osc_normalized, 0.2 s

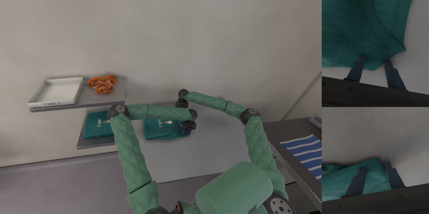R 918 -40 18, 0 5 -100, 0 -100 -5, 43. L 676 -40 18, 0 5 -100, 1 -100 -5, 42. Base. Camera -29 252 966, 73 -9 -67, -11 -99 2

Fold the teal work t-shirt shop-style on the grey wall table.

[-0.002, 0.002, -0.021, 0.000, 0.000, 0.000, 0.23, -0.005, 0.002, -0.021, 0.000, 0.000, 0.000, 0.23, 0.000, 0.000, 0.000]
